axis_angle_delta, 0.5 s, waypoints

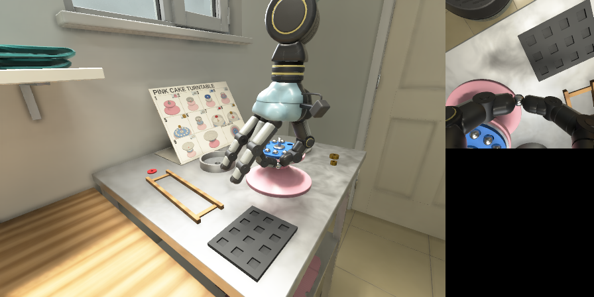R 557 114 116, 2 5 -100, 35 93 5, 8, tips 0 -18 158, 30 111 168, 0 14 160, -30 111 167. Base. Camera 311 463 315, 73 -58 -35, -63 -77 -4

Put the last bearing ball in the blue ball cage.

position: 5.2 -11.2 3.6; rotation: 0.27 -0.08 -0.96 7.1; gripper: 0.0; thumb: 0.0 0.2 -0.1; index: 0.0 0.0 0.0; middle: 0.0 -0.3 -0.1; ring: 0.0 0.0 0.0
base: 0.0 0.0 0.0
